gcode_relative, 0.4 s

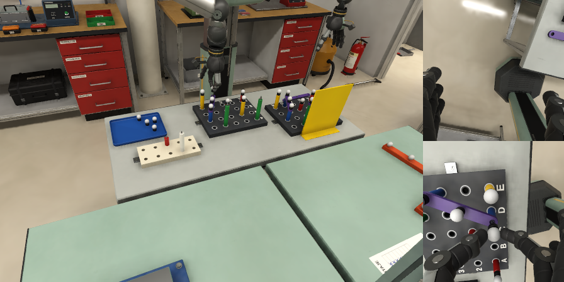R 383 -356 978, -6 1 -100, -98 18 6, 14, tips 0 -16 145, 23 86 142, 0 16 146, -23 82 143. L 414 317 1052, 0 0 -100, 0 -100 0, 126, tips 0 76 145, 23 -74 147, 0 -74 147, -23 -74 147. Base. Camera 1234 -916 1540, -63 42 -65, 52 85 4

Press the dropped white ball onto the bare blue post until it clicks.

T1 G91 G1 X-1.5 Y0.3 Z0.1 A0.0 B0.0 C0.0 S0.5
